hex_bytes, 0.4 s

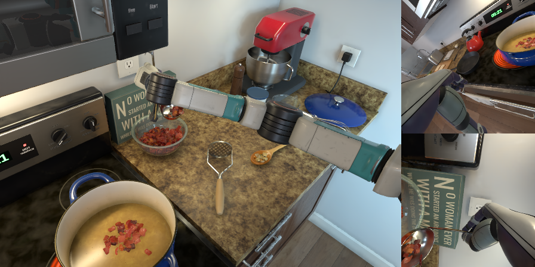R -116 475 822, 31 53 79, -89 -15 44, 0, tips 15 43 121, 21 54 121, 5 47 122, -12 51 117, -27 48 106. L 29 477 29, 0 100 0, 100 0 0, 93, tips 15 10 122, 21 -103 119, 4 -105 123, -13 -106 119, -28 -102 98. Camera 713, 4 63 77, 100 -6 0

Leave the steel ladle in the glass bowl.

8A777E97793B981978FFF8117F780D8008008008097DF7EB8008008007CC8147FF7F88117FD8008007FE000800800800800800800800800800800800800800800800
